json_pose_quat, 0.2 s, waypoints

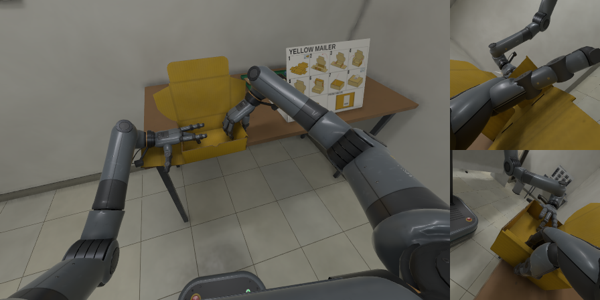R 633 -123 778, 0 -1 -100, -21 98 -1, 27, tips 21 30 126, 26 74 126, 6 73 125, -15 70 120. L 602 77 745, 18 -54 -82, -8 82 -56, 96, tips 123 0 32, 34 -146 92, 6 -90 130, -22 -148 93. Base. Head -7 49. Camera 123 -11 1259, 66 -8 -75, -12 -99 0
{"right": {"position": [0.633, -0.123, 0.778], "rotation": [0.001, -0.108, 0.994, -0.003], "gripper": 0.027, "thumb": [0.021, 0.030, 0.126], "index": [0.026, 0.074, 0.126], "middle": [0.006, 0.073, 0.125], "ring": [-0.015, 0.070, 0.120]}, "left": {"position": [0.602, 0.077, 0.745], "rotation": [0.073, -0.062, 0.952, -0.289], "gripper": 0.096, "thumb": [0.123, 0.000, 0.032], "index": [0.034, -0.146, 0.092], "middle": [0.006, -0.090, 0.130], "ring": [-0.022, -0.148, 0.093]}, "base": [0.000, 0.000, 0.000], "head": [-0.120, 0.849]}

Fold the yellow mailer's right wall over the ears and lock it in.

{"right": {"position": [0.628, -0.140, 0.774], "rotation": [-0.002, -0.086, 0.996, 0.002], "gripper": 0.012, "thumb": [0.025, 0.060, 0.117], "index": [0.025, 0.064, 0.124], "middle": [0.006, 0.063, 0.122], "ring": [-0.014, 0.064, 0.119]}, "left": {"position": [0.602, 0.061, 0.728], "rotation": [0.065, -0.046, 0.955, -0.286], "gripper": 0.086, "index": [0.034, -0.148, 0.090], "middle": [0.006, -0.075, 0.129], "ring": [-0.022, -0.147, 0.093]}, "base": [0.003, 0.000, 0.034]}
